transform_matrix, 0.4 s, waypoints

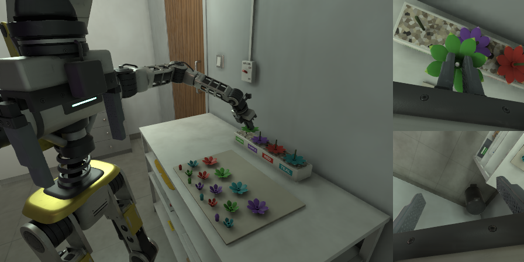R 348 -203 450, 0 0 -100, 0 100 0, 110. L 439 636 148, 29 46 -84, 84 -54 0, 13. Base. Camera 583 -373 583, -37 83 -41, 92 38 -5
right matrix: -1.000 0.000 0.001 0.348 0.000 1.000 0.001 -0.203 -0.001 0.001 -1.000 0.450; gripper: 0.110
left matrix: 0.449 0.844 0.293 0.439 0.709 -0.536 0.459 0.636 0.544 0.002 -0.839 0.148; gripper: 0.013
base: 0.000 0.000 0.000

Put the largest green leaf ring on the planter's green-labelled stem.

right matrix: -1.000 0.000 0.000 0.348 0.000 1.000 0.001 -0.204 0.000 0.001 -1.000 0.451
left matrix: 0.314 0.928 0.200 0.411 0.777 -0.372 0.507 0.716 0.545 -0.004 -0.838 0.169; gripper: 0.009
